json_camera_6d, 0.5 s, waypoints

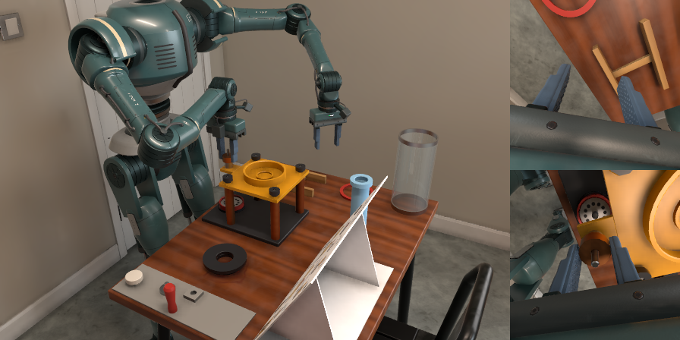R -80 -41 1404, 4 88 47, 81 25 -53, 35. L 236 -87 1547, 4 88 48, -96 17 -23, 58. Base. Camera 818, -4 -88 -47
{"right": {"position": [-0.080, -0.041, 1.404], "rotation": [0.582, -0.407, 0.704, 0.812, 0.247, -0.528], "gripper": 0.035}, "left": {"position": [0.236, -0.087, 1.547], "rotation": [0.286, 0.448, -0.847, -0.957, 0.172, -0.232], "gripper": 0.058}, "base": [0.000, 0.000, 0.000]}

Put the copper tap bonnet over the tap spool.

{"right": {"position": [-0.078, -0.039, 1.405], "rotation": [0.964, 0.089, -0.250, -0.262, 0.469, -0.843], "gripper": 0.022}, "left": {"position": [0.236, -0.087, 1.547], "rotation": [0.286, 0.449, -0.847, -0.958, 0.171, -0.232], "gripper": 0.058}, "base": [0.000, 0.000, 0.000]}
